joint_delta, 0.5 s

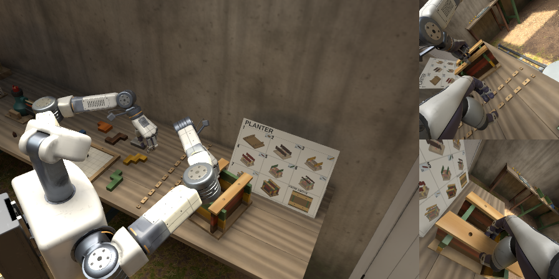R joints 102 -4 -103 67 84 -112 142, 575 13 1009, 1 0 -100, 23 -97 0, 34, tips 15 21 124, 24 70 125, 6 71 125, -10 43 56, -22 42 51. L joints 85 77 -78 111 117 -70 -44, 451 286 1024, 0 0 -100, -25 97 0, 29, tips 15 -25 124, 24 -68 126, 6 -69 125, -10 -40 66, -21 -39 59. Torso joints 677. Base. Camera -14 -735 1994, 47 60 -64, 80 -60 2

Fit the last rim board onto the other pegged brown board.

R466502521498462491502485t503525493i498486497m500488496r500499500l501500500 L499498499497500500499501t500500500i500500500m500499500r500500500l501500500 B500500500
